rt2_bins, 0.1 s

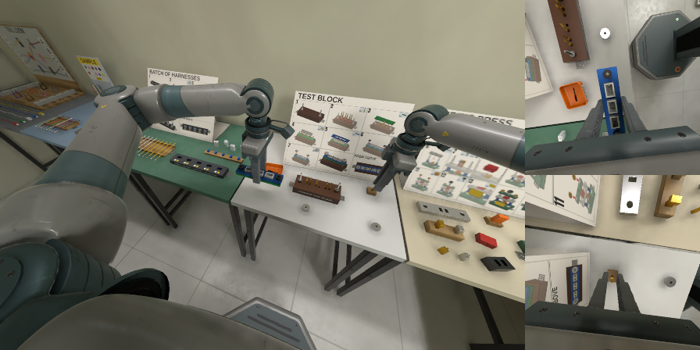R 668 -227 827, 0 0 -100, -100 1 0, 20. L 513 180 888, 0 0 -100, -100 1 0, 40. Camera 131 28 1321, 64 24 -73, 35 -94 0

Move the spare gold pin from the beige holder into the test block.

0 128 128 128 128 128 128 254 128 128 128 128 128 128 198
